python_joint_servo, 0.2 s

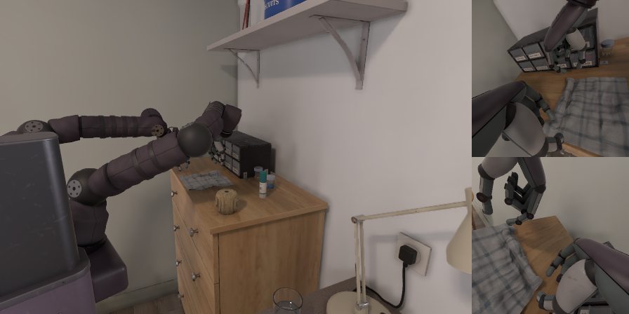R joints -32 -54 -63 95 -44 65 -49, 161 -749 73, 1 -13 -99, 100 5 0, 15, tips 15 20 139, 15 64 140, 7 35 80, -9 32 70, -22 32 63. L joints -63 80 48 50 -66 51 46, 207 -591 70, -17 -7 -98, -41 91 0, 13, tips 15 -22 139, 15 -64 140, 6 -35 79, -9 -32 70, -22 -32 62. Torso joints 497. Camera -785 -61 410, 74 -62 -26, -64 -77 0
right.servo_j([-0.563, -0.945, -1.092, 1.654, -0.767, 1.132, -0.863])
right.gripper.move(0.015)
right.move_thumb(0.015, 0.020, 0.139)
right.move_index(0.015, 0.064, 0.140)
right.move_middle(0.007, 0.035, 0.080)
right.move_ring(-0.009, 0.032, 0.070)
right.move_little(-0.022, 0.032, 0.063)
left.servo_j([-1.106, 1.396, 0.838, 0.881, -1.151, 0.895, 0.795])
left.gripper.move(0.013)
left.move_thumb(0.015, -0.022, 0.139)
left.move_index(0.015, -0.064, 0.140)
left.move_middle(0.006, -0.035, 0.079)
left.move_ring(-0.009, -0.032, 0.070)
left.move_little(-0.022, -0.032, 0.062)
torso.move(0.497)

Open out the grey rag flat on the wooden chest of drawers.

right.servo_j([-0.438, -0.933, -1.065, 1.747, -0.754, 1.061, -0.760])
right.gripper.move(0.016)
right.move_middle(0.007, 0.035, 0.079)
right.move_little(-0.022, 0.032, 0.062)
left.servo_j([-1.092, 1.381, 0.877, 0.947, -1.139, 0.880, 0.666])
left.gripper.move(0.012)
left.move_thumb(0.015, -0.020, 0.140)
left.move_index(0.015, -0.065, 0.141)
left.move_middle(0.006, -0.035, 0.080)
left.move_ring(-0.009, -0.032, 0.071)
left.move_little(-0.022, -0.032, 0.063)
